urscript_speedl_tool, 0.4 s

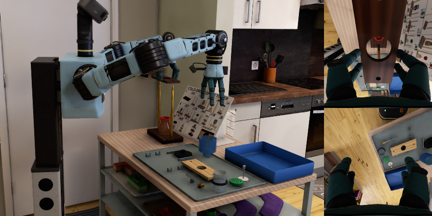R 195 296 1411, 0 100 0, -16 0 99, 112, tips 19 -66 131, 19 66 131, -19 66 131, -19 -66 131. L 36 334 2120, 0 100 0, 91 0 42, 74, tips 18 47 131, 19 -44 131, -19 -44 131, -19 47 131. Base. Camera 1509, 1 23 97, 100 -3 0

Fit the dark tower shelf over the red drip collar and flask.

speedl(in_tool([0.001, 0.000, -0.001, 0.00, 0.00, 0.00]), a=5) # right
rq_move(0) # right
set_thumb([0.000, 0.000, 0.000]) # right
set_index([0.000, 0.000, 0.000]) # right
set_middle([0.000, 0.000, 0.000]) # right
set_ring([0.000, 0.000, 0.000]) # right
speedl(in_tool([-0.001, 0.000, 0.041, 0.00, 0.00, 0.00]), a=5) # left
rq_move(119) # left
set_thumb([0.000, 0.000, 0.000]) # left
set_index([0.000, 0.000, 0.000]) # left
set_middle([0.000, 0.000, 0.000]) # left
set_ring([0.000, 0.000, 0.000]) # left
set_base([0.000, 0.000, 0.000])
